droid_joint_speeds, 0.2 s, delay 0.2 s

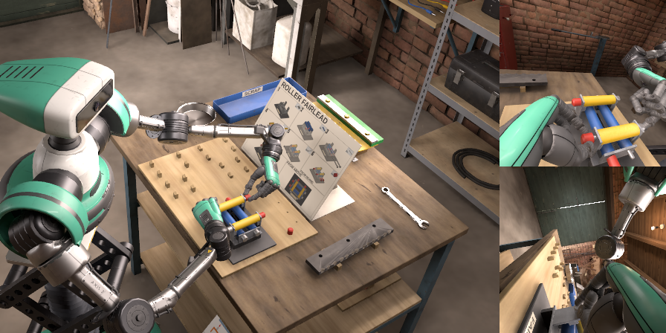R joints 49 19 -70 88 -59 48 58, 364 185 101, 18 77 -61, -74 51 44, 0, tips 21 44 80, 17 49 125, 6 44 75, -10 40 66, -23 39 59. L joints 46 37 -21 52 99 -103 -36, 474 277 103, -59 -47 -65, -62 79 0, 4, tips 16 -32 124, 16 -59 126, 7 -45 63, -10 -43 56, -22 -42 51. Torso joints 299. Base. Camera 497 -1087 1417, -2 75 -66, 99 9 8

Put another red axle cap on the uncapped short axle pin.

[0.00, 0.01, 0.00, 0.01, 0.00, 0.00, 0.00, 1.00, 0.000, 0.000, 0.000, -0.003, 0.009, 0.004, 0.000, 0.000, 0.000, 0.000, 0.000, 0.000, 0.000, 0.000, 0.000, -0.03, 0.01, 0.01, 0.05, 0.01, 0.01, 0.02, 1.00, 0.000, 0.000, 0.000, 0.000, 0.000, 0.000, 0.000, 0.000, 0.000, 0.000, 0.000, 0.000, 0.000, 0.000, 0.000, 0.000, 0.000, 0.000, 0.00]
